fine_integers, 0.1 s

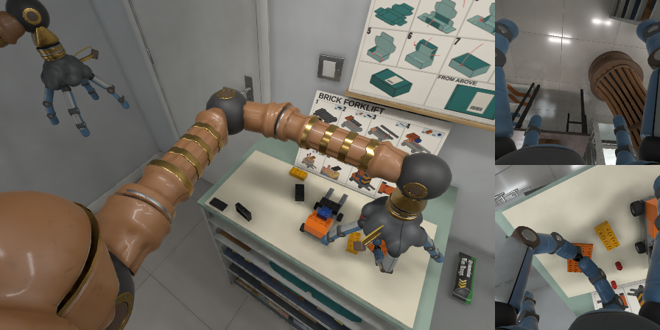R 125 -794 116, 0 -1 -100, 87 -50 1, 11, tips 0 -15 163, 126 0 172, 0 16 163, -135 0 167. L 746 -119 334, 0 0 -100, 0 -100 0, 195, tips 0 110 179, 110 0 179, 0 -110 179, -110 0 179. Base. Camera -73 -448 748, 69 -14 -71, -29 -95 -9
12524,-79369,11635,27130,15682,-39,1080,0,-1489,16279,12622,4,17174,-5,1551,16309,-13491,2,16695,74603,-11901,33388,-31388,-6,51,19540,0,10977,17882,10985,-1,17878,0,-10984,17878,-10985,-1,17878,0,0,0

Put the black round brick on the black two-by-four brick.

18757,-78165,11643,26305,17202,28,0,0,-1177,16076,12680,4,17122,-2,1076,16064,-13577,2,16616,74544,-11900,33447,-31388,-3,32,19540,0,10978,17881,10985,-1,17878,0,-10986,17877,-10985,-1,17878,-1,-11,-1
